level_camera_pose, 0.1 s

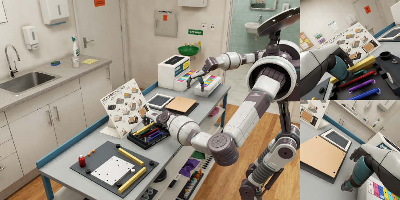R 351 892 2016, 0 100 0, -85 0 53, 100, tips 22 -2 153, 30 119 155, 6 119 154. L -33 934 1522, -29 89 36, 64 46 -62, 11, tips 22 -42 153, 34 -73 155, 9 -73 154. Base. Camera 1023, -1 44 90, 100 3 0
R588723754500600500415500553100t500500500i500500500m500500500 L492734631471589536564546438011t500500500i500500500m500500500 B500500500

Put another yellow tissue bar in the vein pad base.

Rm500499500 L492734631471588537563547438000t501489497i499506498m500505497
